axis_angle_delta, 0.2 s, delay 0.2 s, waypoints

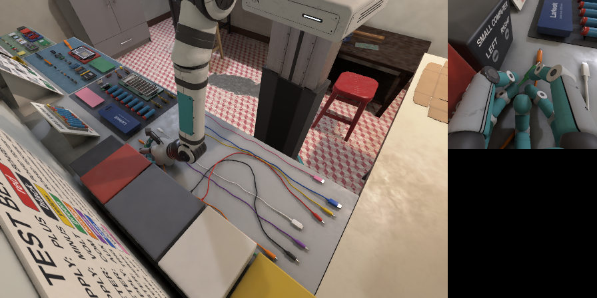R 605 -159 15, 30 -78 -55, -71 20 -68, 21, tips 0 -23 146, 28 -9 147, 7 9 146, 12 -17 93, -11 -6 147. Base. Camera 717 393 669, -40 -44 -80, -72 70 -3

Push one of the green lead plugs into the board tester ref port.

position: -0.1 -0.1 0.3; rotation: -0.39 -0.37 0.84 0.5; gripper: 2.5; thumb: 0.0 -0.6 0.0; index: 0.0 0.0 0.0; middle: 0.0 0.1 0.0; ring: 0.0 0.0 0.0; little: 0.0 0.2 0.0
base: 0.0 -0.1 0.0
